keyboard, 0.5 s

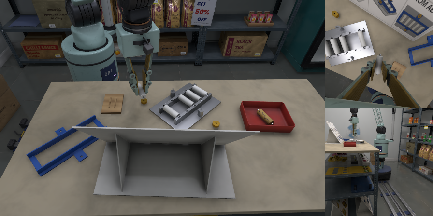R -80 535 641, -2 100 0, -93 -2 -36, 23. Base. Camera 1495, 0 71 70, 100 -1 0

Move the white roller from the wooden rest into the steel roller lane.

> d111 f4 s17 q18 x5
